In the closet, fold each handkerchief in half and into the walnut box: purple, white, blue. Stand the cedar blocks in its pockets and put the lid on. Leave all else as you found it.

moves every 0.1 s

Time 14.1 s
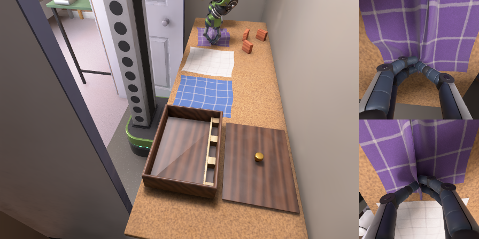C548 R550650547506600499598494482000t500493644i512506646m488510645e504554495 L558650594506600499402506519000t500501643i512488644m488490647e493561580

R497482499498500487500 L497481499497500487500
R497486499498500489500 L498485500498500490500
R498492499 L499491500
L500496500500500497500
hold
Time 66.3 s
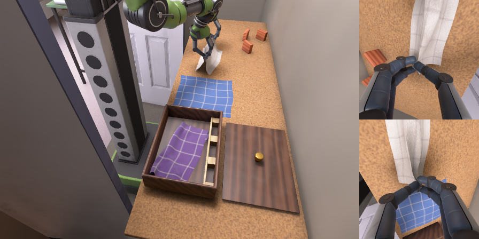C548 R533631479531595493592468478000t500492643i512505645m488505645e477558414 L546631525531595493408532522000t500498642i512485644m488488646e464559498

R510456497497500488500 L509455497497500488500
R518456495497500488500 L516456495497500488500
R525456493497500488500 L523456494497500488500
R530457490497501489500 L526458491498500489500
R530460487497501489500 L526460488498500489500
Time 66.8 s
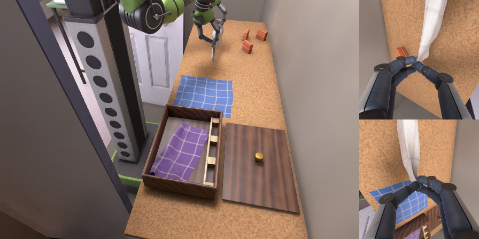C548 R542613477547588490585452480000t500492643i512505645m488505645e475559412 L554613523547588489415548520000t500498642i512485644m488488646e461558497

R524466477497500491500 L521466477498500491500
R516474466498500493500 L513474466498500493500
R505484451 L503484451
R497492440499500497500 L495491440499500497500
R491497432 L490496433
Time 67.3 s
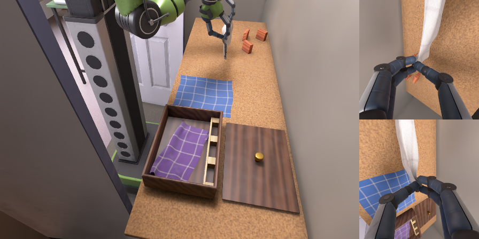C548 R549602462554583488581444481000t500492643i512505645m488505645e471560405 L560602508554583488419556519000t500498642i512485644m488488646e458557502

R489499430 L487498431499500499500
R488499430 L487499430
R489500431500499500500 L487500430499500500500
R489500431 L488501430
R489500431 L488501430499499500500
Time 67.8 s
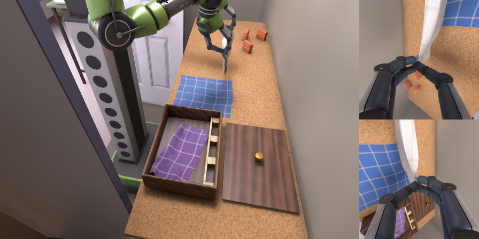C548 R545602432555583489581444482000t500492643i512505645m488505645e455561392 L555602479556582489420557519000t500498642i512485644m488488646e460557516

R489500430 L488500430
R489499430 L487500430
R489499430 L488500430
R489500430499500500500 L488500429499500501500
R489500431 L488500430
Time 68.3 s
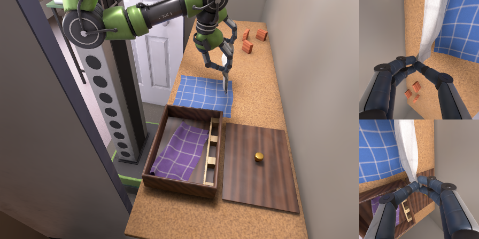C548 R540602403555583489581444482000t500492643i512505645m488505645e440558393 L551602449556582489420557517000t500498642i512485644m488488646e476560514

R489500431 L488500430
R489500431498500499500 L488500430
R489500430 L488499430
R490500430 L488499430499500500500
R490500430499500500500 L488499431
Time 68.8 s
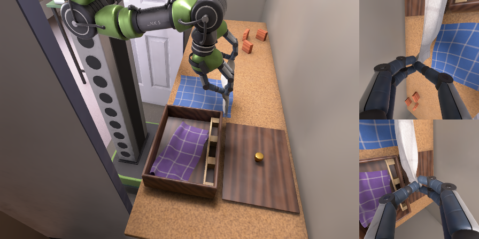C548 R536602373556582489581443483000t500492643i512505645m488505645e439558405 L546602420556582489419557517000t500498642i512485644m488488646e489561497

R490500430 L488499431
R490500430 L488499431499500501500
R490500430499500501500 L488499432
R490499433 L489499434500499501500
R492499439 L491499441
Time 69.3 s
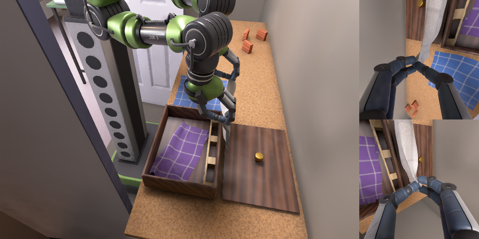C548 R533602344556582490581443483000t500492643i512505645m488505645e454560405 L542602390555583490419556516000t500498642i512485644m488488646e496555474

R494499449499500500500 L493498450
R497499464 L495498465
R498498478 L497498479
R499498490 L499499491
hold
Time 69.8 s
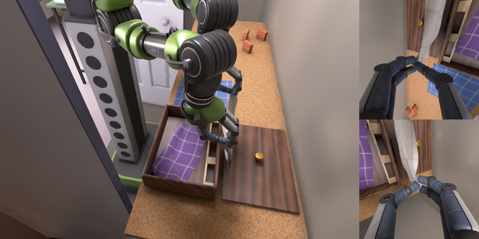C548 R531602328556582490581443484000t500492643i512505645m488505645e461561398 L540602375555583490419556516000t500498642i512485644m488488646e498549461

R500499500
L499499501499500500500
L499499500
hold
hold
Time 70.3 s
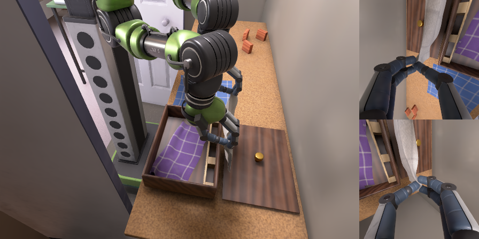C548 R531602328556582489581443484000t500492643i512505645m488505645e462561398 L541602375555583490419556516000t500498642i512485644m488488646e498549460

hold
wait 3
R499499503 L499499503
hold
hold
hold
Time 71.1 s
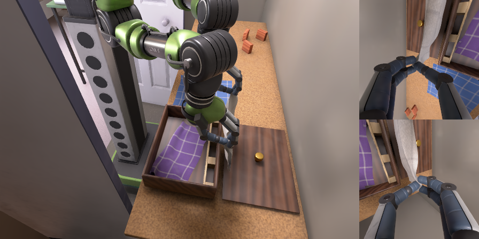C548 R531602329556582489581443484000t500492643i512505645m488505645e461561398 L540602375555583490419556516000t500498642i512485644m488488646e498549461

hold
R505501500500500501500 L506502501
R512505499500500502500 L512506499500500501500
R520513497500500504500 L520514497501500503500
R523522496501500506500 L523522496501501506500
